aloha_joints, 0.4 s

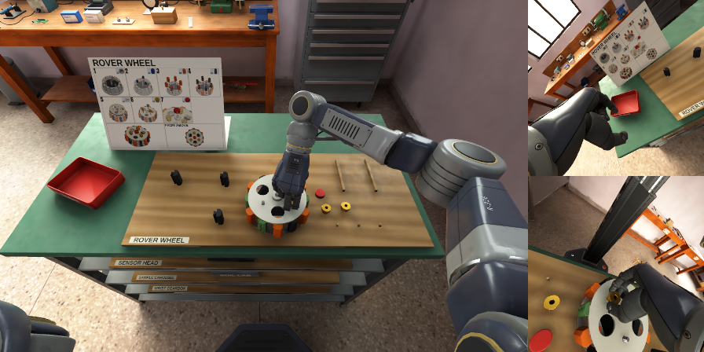R joints 17 76 -88 59 109 -103 -117, 450 -76 97, 0 0 -100, -95 31 0, 17, tips 15 30 124, 24 61 125, 6 64 125, -10 43 56, -22 42 51. L joints 94 69 -41 99 77 -102 -10, 358 500 302, 0 0 -100, -100 0 0, 25, tips 15 -19 125, 15 -75 126, 6 -44 75, -10 -40 66, -21 -39 59. Torso joints 603. Base. Head 0 52. Camera 109 1 638, 61 0 -79, 0 -100 0
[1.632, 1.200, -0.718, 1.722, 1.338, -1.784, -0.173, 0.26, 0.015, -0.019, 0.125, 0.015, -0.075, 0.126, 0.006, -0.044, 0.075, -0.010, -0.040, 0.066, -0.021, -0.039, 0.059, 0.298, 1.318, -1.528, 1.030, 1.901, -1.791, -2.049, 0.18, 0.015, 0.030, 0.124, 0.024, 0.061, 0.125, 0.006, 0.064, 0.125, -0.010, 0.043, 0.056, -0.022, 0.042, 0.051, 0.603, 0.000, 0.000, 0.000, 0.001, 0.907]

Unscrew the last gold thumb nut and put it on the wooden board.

[1.632, 1.202, -0.716, 1.724, 1.341, -1.786, -0.171, 0.26, 0.015, -0.019, 0.125, 0.015, -0.075, 0.126, 0.006, -0.044, 0.075, -0.010, -0.040, 0.066, -0.021, -0.039, 0.059, 0.362, 1.302, -1.517, 1.089, 1.918, -1.708, -1.886, 0.24, 0.015, 0.027, 0.124, 0.024, 0.064, 0.125, 0.006, 0.068, 0.125, -0.010, 0.043, 0.056, -0.021, 0.042, 0.051, 0.603, 0.000, 0.000, 0.000, 0.003, 0.907]
